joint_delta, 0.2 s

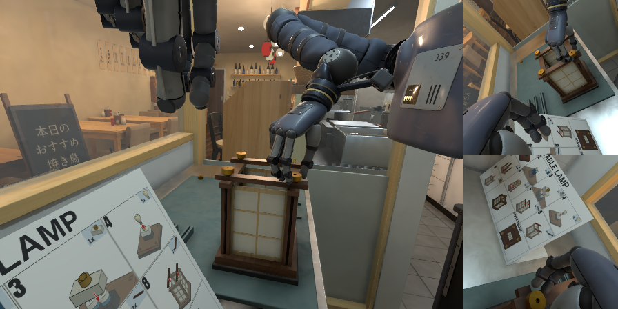R joints 111 8 -113 124 55 -61 97, 383 83 237, 0 0 -100, 83 55 0, 31, tips 14 24 124, 24 69 125, 6 70 125, -10 41 62, -21 39 57. L joints 88 60 -64 72 119 -102 -69, 521 370 384, 0 0 -100, 0 100 0, 20, tips 15 -29 124, 24 -65 125, 6 -64 125, -10 -40 66, -21 -39 60. Torso joints 760. Base. Camera 482 520 380, 4 -97 -24, -100 -5 2

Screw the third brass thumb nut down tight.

R509515487499498558441499t500500500i500500500m500500500r500500501l500500502 L499500500501500501500501t500500500i500500500m500500500r500500499l501500499 B500500500
